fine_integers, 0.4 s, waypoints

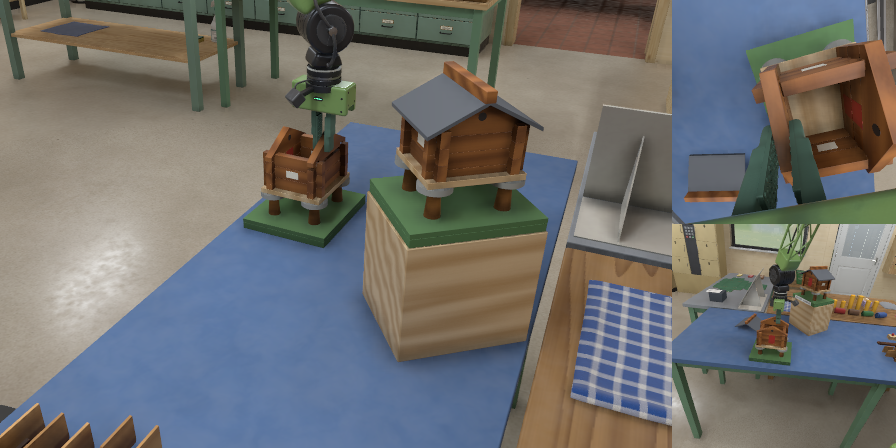R 838 191 161, 0 0 -100, -89 45 0, 13. Base. Camera 812 -1011 676, 4 87 -49, 100 -3 2
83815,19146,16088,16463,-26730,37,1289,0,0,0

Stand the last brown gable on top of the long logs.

83783,19144,15277,16468,-26735,40,0,-3,-16,4
